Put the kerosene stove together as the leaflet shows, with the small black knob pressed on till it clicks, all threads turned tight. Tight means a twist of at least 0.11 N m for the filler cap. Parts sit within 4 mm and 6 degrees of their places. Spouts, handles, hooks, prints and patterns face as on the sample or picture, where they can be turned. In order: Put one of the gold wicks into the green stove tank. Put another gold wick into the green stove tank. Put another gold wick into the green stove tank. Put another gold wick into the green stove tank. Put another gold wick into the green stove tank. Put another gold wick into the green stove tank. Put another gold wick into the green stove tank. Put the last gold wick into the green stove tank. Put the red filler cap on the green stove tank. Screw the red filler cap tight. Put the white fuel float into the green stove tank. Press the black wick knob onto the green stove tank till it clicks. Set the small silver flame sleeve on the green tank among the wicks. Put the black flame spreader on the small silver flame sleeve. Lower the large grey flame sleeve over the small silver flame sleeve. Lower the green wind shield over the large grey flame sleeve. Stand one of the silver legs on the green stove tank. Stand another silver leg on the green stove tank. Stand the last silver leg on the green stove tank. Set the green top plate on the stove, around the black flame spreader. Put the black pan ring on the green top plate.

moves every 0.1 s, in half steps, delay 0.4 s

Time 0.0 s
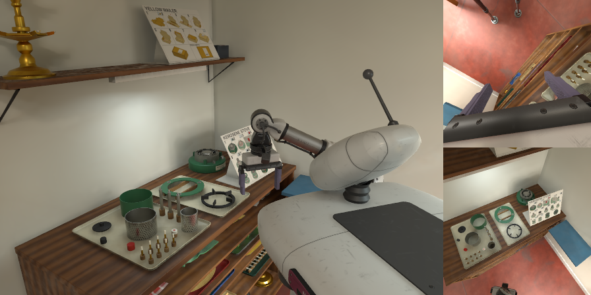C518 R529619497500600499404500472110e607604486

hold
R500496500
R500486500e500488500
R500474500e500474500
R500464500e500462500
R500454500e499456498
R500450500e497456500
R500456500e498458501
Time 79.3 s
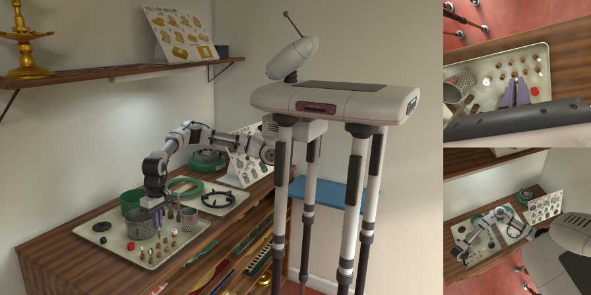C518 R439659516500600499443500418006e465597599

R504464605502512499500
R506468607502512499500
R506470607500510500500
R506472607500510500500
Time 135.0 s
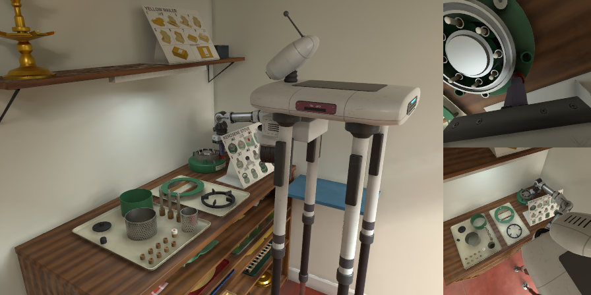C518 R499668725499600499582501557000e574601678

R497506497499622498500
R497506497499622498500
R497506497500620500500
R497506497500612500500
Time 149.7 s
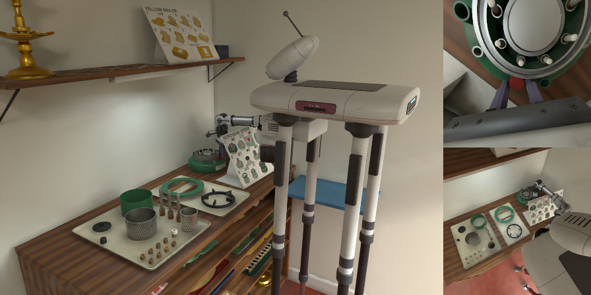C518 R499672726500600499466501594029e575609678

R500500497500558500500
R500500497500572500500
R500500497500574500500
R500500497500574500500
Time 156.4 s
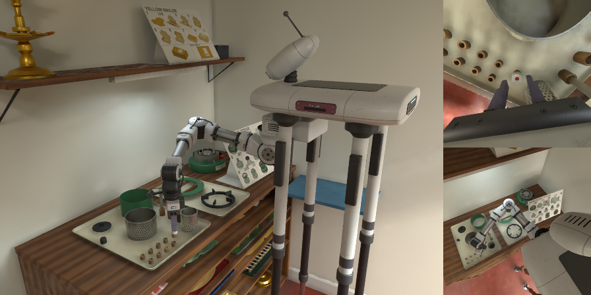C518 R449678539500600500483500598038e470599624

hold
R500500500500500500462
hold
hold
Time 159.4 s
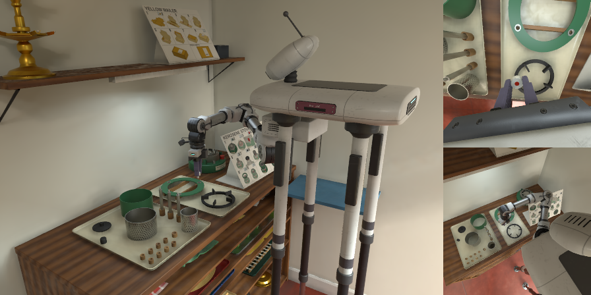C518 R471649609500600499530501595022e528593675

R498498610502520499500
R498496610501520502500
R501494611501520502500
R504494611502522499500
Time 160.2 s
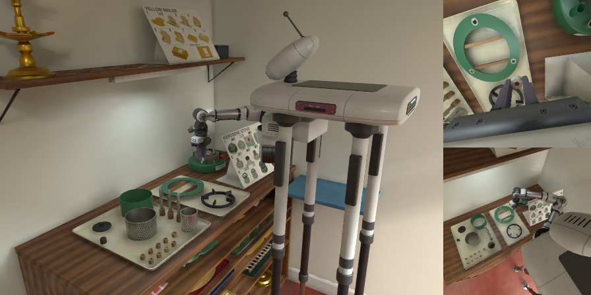C518 R473649657500600499558501582022e559597679

R531508606502526499500
R534514603500526500500
R535526594500528500500
R534536582502526499500
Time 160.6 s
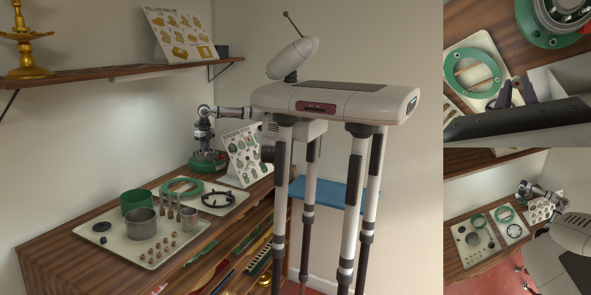C518 R477648681500600499571501570022e565598679

R522542552503516500500
R510540523501508502500
R502524506500504500500
R501508502
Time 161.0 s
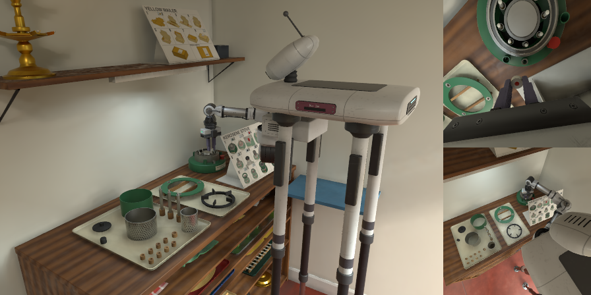C518 R485653702500600498584501554022e570601679

hold
hold
R500514497
R499528496502500499500
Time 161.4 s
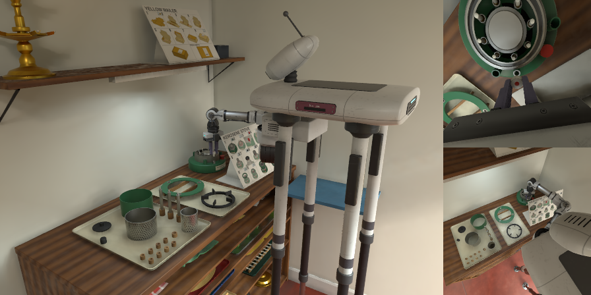C518 R487659708500600498587501549022e571605679

R499530498
R499524498
R500520500
R500520500
R500520500
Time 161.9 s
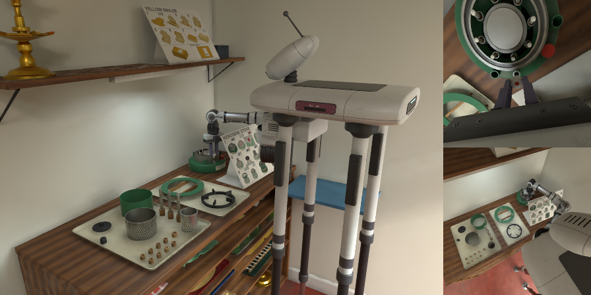C518 R487662707500600499587500549022e571606679

R502518499
R502512499
R500504500
hold
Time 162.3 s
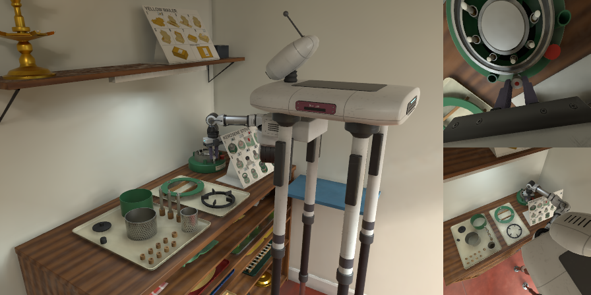C518 R487667707500600499587500549022e571608679

hold
R500500500500500500514
hold
hold
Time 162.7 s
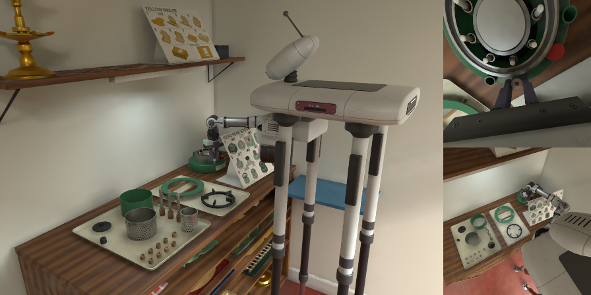C518 R487670707500600499587500549022e572609679

hold
hold
hold
R499488498
R499466498500498500500
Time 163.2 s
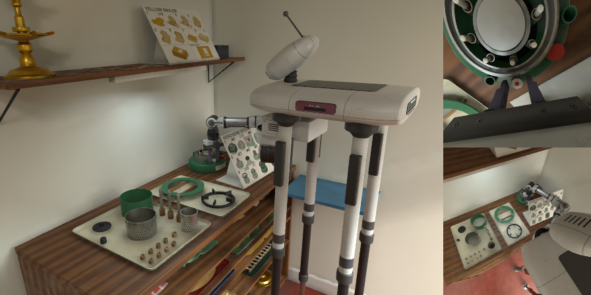C518 R487670707500600499587500548036e572609679

R490452485500492500500
R478450463498484501500
R464458438497476503500
R453472419497472503500
R446484409498472501500
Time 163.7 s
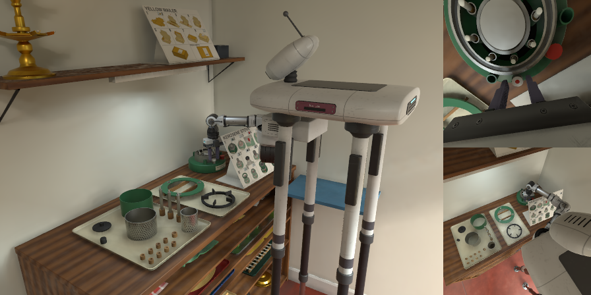C518 R487666707500600499587500549036e571608679

R445492404498472501500e457500506
R445496404498472501500e450508507
R445500407498472501500e446506505
R445502407497472503500
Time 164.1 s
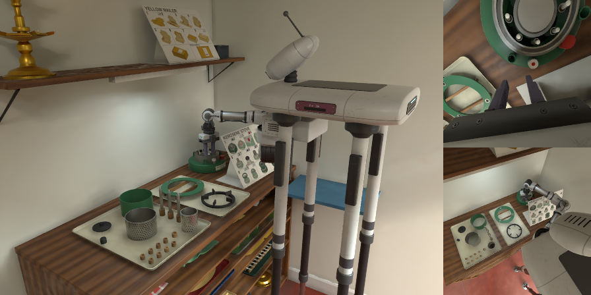C518 R479657695499600498578502563036e568603679

R444502406497472503500
R444502406500472503500
R444504406500472503500
R444504406497472503500
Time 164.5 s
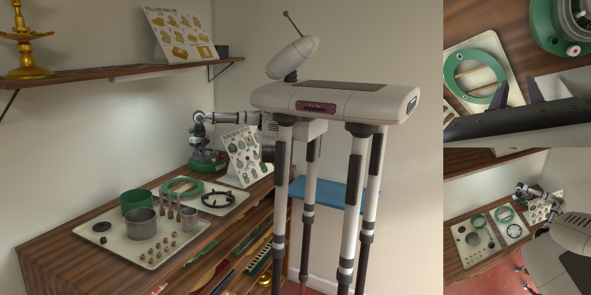C518 R467656674499600497563503578036e557604681

R445502407497472503500
R445502407500472503500
R444502406500470503500
R444502406500470503500
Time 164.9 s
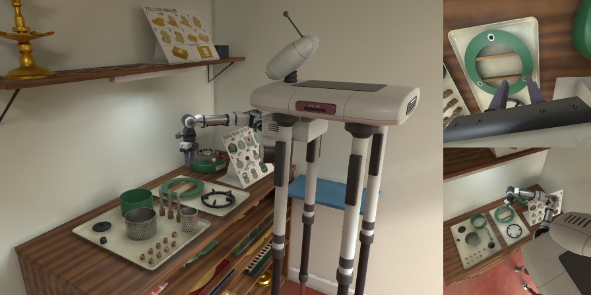C518 R455657654498600496545504589036e542603680

R444500408498470504500
R444500408498470504500
R442500407498470504500e415512455
R444500406500470503500
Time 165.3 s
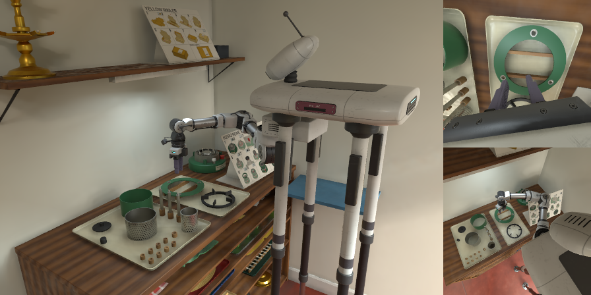C518 R442657634497600495524506597036e524603676

R444500406500470503500
R445500407500470506500
R445502407500472506500
R447502406498472504500
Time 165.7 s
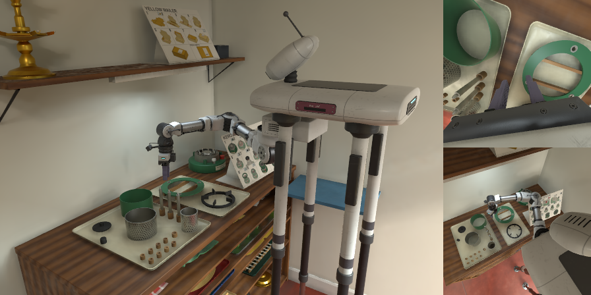C518 R430658614496600493502507600036e506604668

R445504404498472504500
R447504406501472504500
R447506406501472504500
R447506406500472506500
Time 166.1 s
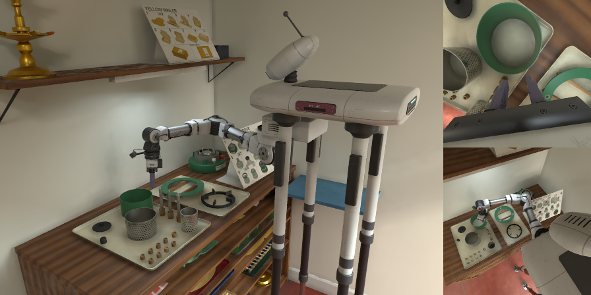C518 R417658593495600492479506598036e489605655

R447508406500472506500
R448510405500472506500
R448514405500470506500
R448520407500470506500
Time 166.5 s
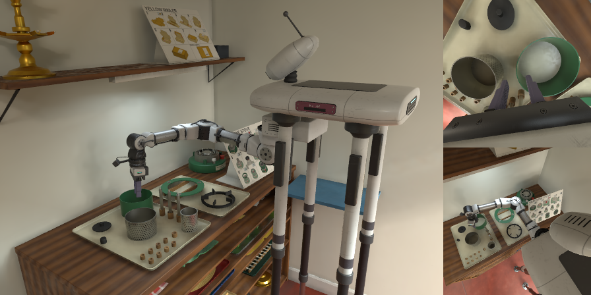C518 R405659573495599491459506591036e475606637

R449526409501470507500
R455538415501470507500
R458550425501470507500
R469556447500476506500
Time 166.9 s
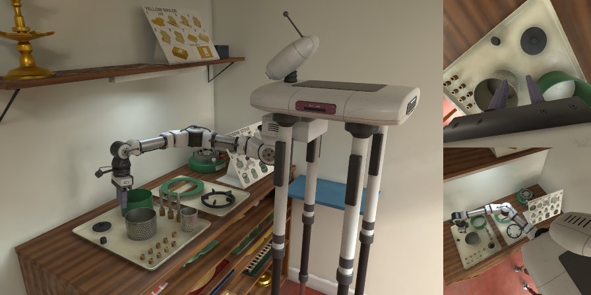C518 R393661552494599490440504580036e466608616

R483550472498484504500
R493534492500492503500
R497514500
hold
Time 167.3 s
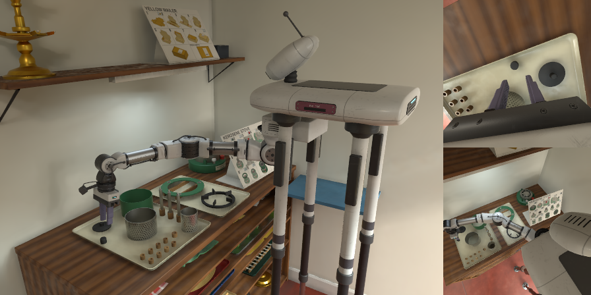C518 R383670534492599489423501564036e462613591

hold
hold
R500506500500508500500
R500514500500516500500
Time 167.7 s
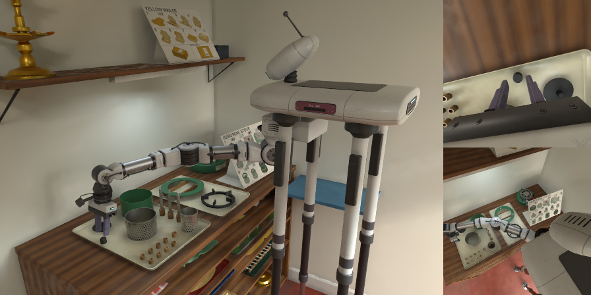C518 R381677530491599488418500558036e462617586

R500522503499522498500
R500526503499522498500
R500526500500514500500
R500522500500506500500
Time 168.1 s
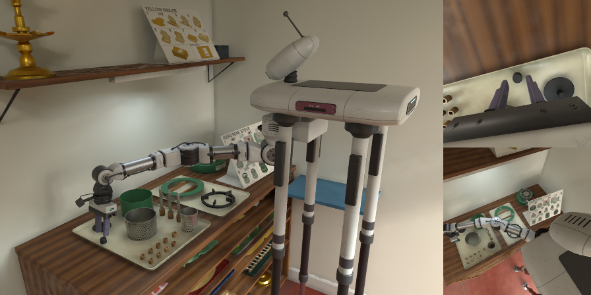C518 R381678530491599488421500561036e462617586

R500514500
hold
hold
hold
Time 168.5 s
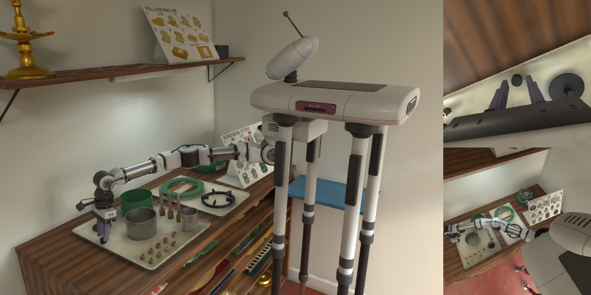C518 R381683531490599489429501570036e462620586

R500500500500500500464
hold
hold
hold
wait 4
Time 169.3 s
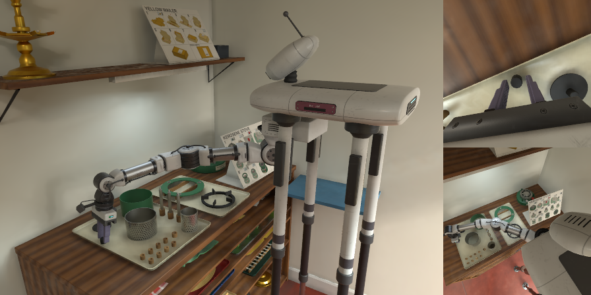C518 R381685531490599489429501571036e462621586

R501486504500502500500
R502464511502508499500
R509446532503516497500
R519438561502524496500
R523442587502528496500
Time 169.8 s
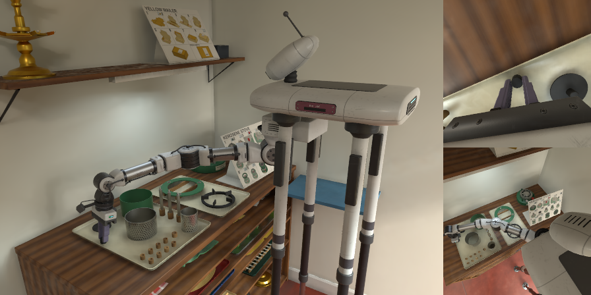C518 R381685531490599489429501571023e462621586

R528450598502528496500
R530460601502528496500
R532466603500528497500
R534470606500528497500
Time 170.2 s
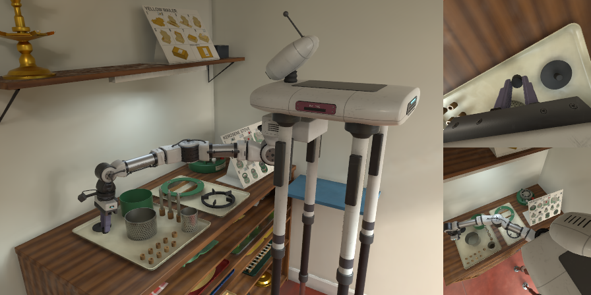C518 R383674538490599492438501578022e462615595

R536474604500528494500e537486590
R536476604500528494500e540490585
R536478604500528497500e544490584
R539480605502528499500
